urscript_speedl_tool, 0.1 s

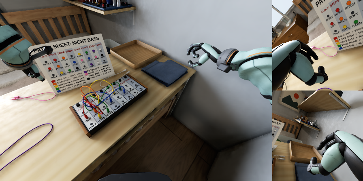R 218 223 384, -54 73 42, -9 -55 83, 13, tips 14 22 91, 14 57 91, 5 37 62. L -412 293 326, 2 100 2, 89 -1 -45, 12, tips 15 -22 90, 14 -57 92, 5 -37 62. Base. Head -3 38. Camera 1320, 1 74 67, 100 -1 0

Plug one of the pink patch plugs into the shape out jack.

speedl(in_tool([0.000, 0.000, 0.000, 0.00, 0.00, 0.00]), a=5) # right
rq_move(214) # right
set_thumb([0.000, 0.000, 0.000]) # right
set_index([0.000, 0.000, 0.000]) # right
set_middle([0.000, 0.000, 0.000]) # right
speedl(in_tool([-0.156, -0.221, 0.060, 0.06, -0.67, 0.70]), a=5) # left
rq_move(216) # left
set_thumb([0.000, 0.000, 0.000]) # left
set_index([0.000, 0.000, 0.000]) # left
set_middle([0.000, 0.000, 0.000]) # left
set_base([0.000, 0.000, 0.00])
set_head([0.00, 0.00])
